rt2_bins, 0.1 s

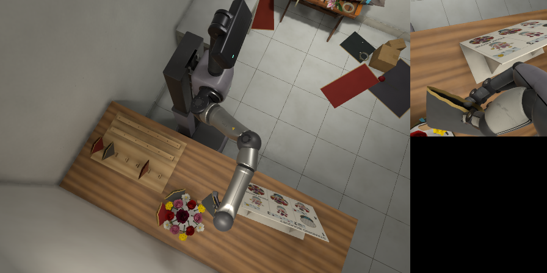R 308 -506 368, -53 -11 -84, 74 44 -51, 4, tips 9 26 104, 18 42 105, 7 44 105, -10 45 103. Base. Camera 231 -488 1427, -9 21 -97, 90 44 1

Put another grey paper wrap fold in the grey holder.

0 139 123 117 130 127 135 255 128 128 128 128 128 128 128 128 128 128 128 128 128 128 128
